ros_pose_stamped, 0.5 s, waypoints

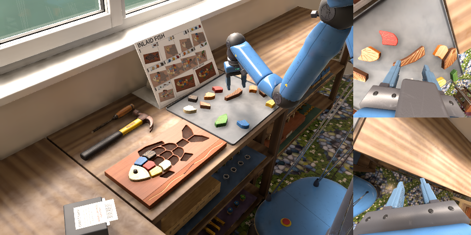R 442 -292 200, 47 -10 -88, 64 -65 42, 42. L 506 141 69, 3 -18 -98, -48 -87 15, 58. Base. Camera -441 1143 876, 66 -47 -59, -58 -82 1
right_pose: {position: {x: 0.4423, y: -0.2924, z: 0.2000}, orientation: {x: 0.885, y: 0.393, z: 0.203, w: 0.145}}
right_gripper: {position: 0.0417}
left_pose: {position: {x: 0.5055, y: 0.1406, z: 0.0691}, orientation: {x: 0.965, y: -0.245, z: 0.036, w: 0.085}}
left_gripper: {position: 0.0579}
base: {forward: 0.0000, left: 0.0000, turn_left: 0.000}

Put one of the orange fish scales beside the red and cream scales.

right_pose: {position: {x: 0.4422, y: -0.2923, z: 0.2000}, orientation: {x: 0.885, y: 0.393, z: 0.203, w: 0.145}}
left_pose: {position: {x: 0.5114, y: 0.1026, z: 0.0758}, orientation: {x: 0.979, y: 0.014, z: -0.017, w: 0.205}}
base: {forward: 0.0000, left: -0.0001, turn_left: 0.000}
